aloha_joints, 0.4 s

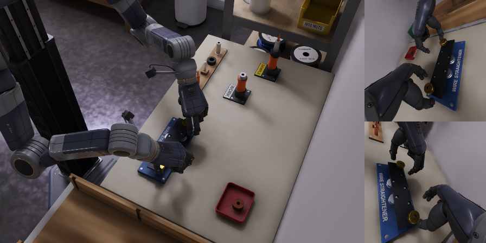R joints 22 27 -42 93 35 -78 -25, 495 -53 907, 1 0 -100, 63 78 1, 58, tips 12 12 124, 24 85 125, 7 84 125, -10 40 66, -21 39 60. L joints 56 25 -74 107 33 -76 -11, 451 107 905, 0 0 -100, -78 63 0, 60, tips 15 -9 124, 24 -84 126, 6 -84 125, -10 -40 66, -21 -39 59. Torso joints 636. Base. Camera 835 -479 1833, -35 50 -80, 83 55 -2
[0.980, 0.433, -1.296, 1.873, 0.577, -1.321, -0.197, 0.63, 0.015, -0.009, 0.124, 0.024, -0.084, 0.126, 0.006, -0.084, 0.125, -0.010, -0.040, 0.066, -0.021, -0.039, 0.059, 0.388, 0.469, -0.739, 1.624, 0.613, -1.367, -0.443, 0.60, 0.012, 0.012, 0.124, 0.024, 0.085, 0.125, 0.007, 0.084, 0.125, -0.010, 0.040, 0.066, -0.021, 0.039, 0.060, 0.636, 0.000, 0.000, 0.000]

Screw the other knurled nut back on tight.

[0.983, 0.432, -1.297, 1.875, 0.577, -1.321, -0.199, 0.62, 0.015, -0.009, 0.124, 0.024, -0.084, 0.126, 0.006, -0.085, 0.125, -0.010, -0.040, 0.066, -0.022, -0.039, 0.059, 0.411, 0.393, -0.757, 1.717, 0.567, -1.401, -0.432, 0.64, 0.018, 0.008, 0.124, 0.023, 0.085, 0.125, 0.007, 0.084, 0.125, -0.010, 0.040, 0.066, -0.021, 0.039, 0.060, 0.636, 0.000, 0.000, 0.000]
